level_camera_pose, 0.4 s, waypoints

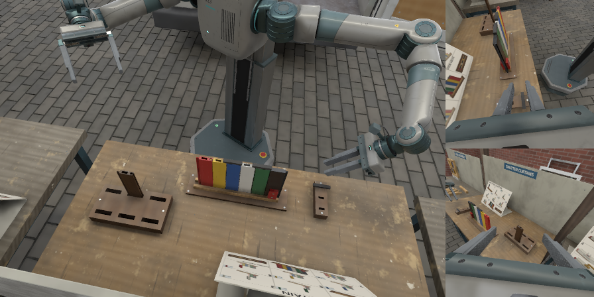R -387 560 727, 35 46 -81, -91 -4 -42, 128. L 372 793 534, -66 74 12, 18 0 98, 32. Base. Camera 955, 1 79 61, 100 -1 0
R403640432535546419409496458128 L593698384434574512518500598032 B500500500

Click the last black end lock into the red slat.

L595721384435575512518500598032
